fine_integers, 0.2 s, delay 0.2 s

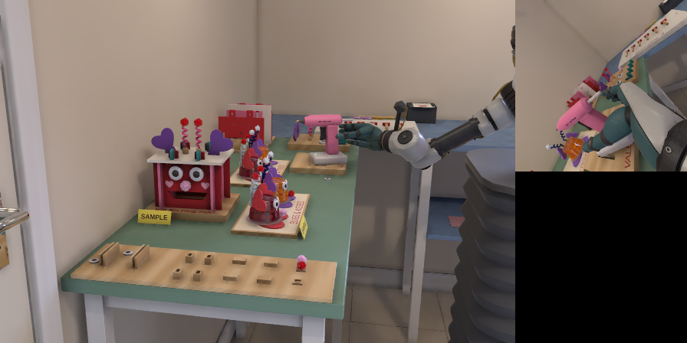R 423 -600 111, 100 -4 -7, -4 -100 3, 96, tips 15 -12 123, 21 105 124, 4 106 125, -12 106 122, -28 104 103. Base. Camera 358 1030 434, 18 -95 -27, -98 -19 0
42303,-59990,11125,22666,-137,21081,9600,1534,-1160,12288,2094,10501,12446,400,10592,12531,-1226,10624,12160,-2822,10355,10271,0,0,0

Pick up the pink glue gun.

48660,-60119,10070,22748,50,21178,7711,1545,141,12443,2084,9262,12568,404,9219,12539,-1222,9267,12163,-2727,9521,10733,-9,7,-1
